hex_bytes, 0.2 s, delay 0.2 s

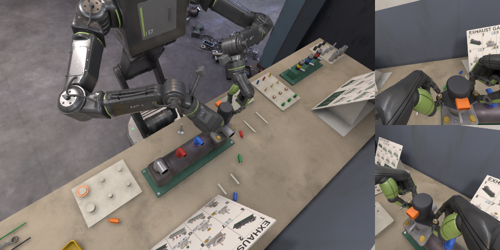R 130 610 393, 25 90 36, 80 1 -59, 5, tips 17 32 123, 16 60 124, 7 44 64, -9 42 57, -22 42 51. L 210 609 455, -26 90 -35, -80 0 59, 6, tips 14 -32 124, 16 -61 124, 7 -45 64, -10 -42 57, -22 -41 52. Base. Camera 821, 5 85 53, 100 -6 0

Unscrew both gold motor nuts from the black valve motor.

8067F58096437F2B7EF877F380B8058008008008008008008008008008008008007F07EA7FC6617FCB81EE1800800800800800800800800800800800800800800800800800800
